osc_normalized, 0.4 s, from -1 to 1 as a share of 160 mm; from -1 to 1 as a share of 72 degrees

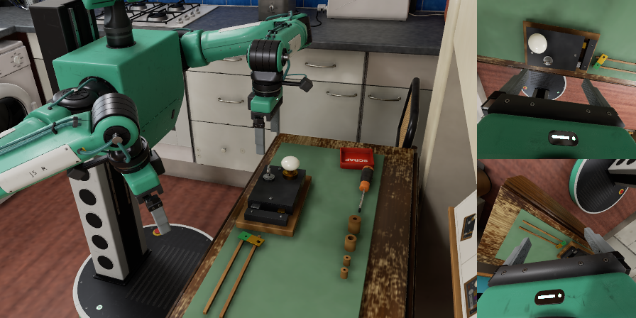R 373 -442 970, 2 23 -97, -76 64 14, 110. L 494 -84 951, 0 0 -100, 0 -100 0, 110. Base. Camera 786 -1013 1469, -32 80 -51, 94 35 -5

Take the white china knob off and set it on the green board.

[0.067, 0.097, 0.030, -0.030, -0.026, 0.181, -1.00, 0.000, 0.000, 0.000, 0.000, 0.000, 0.000, -1.00, 0.000, 0.000, 0.000]
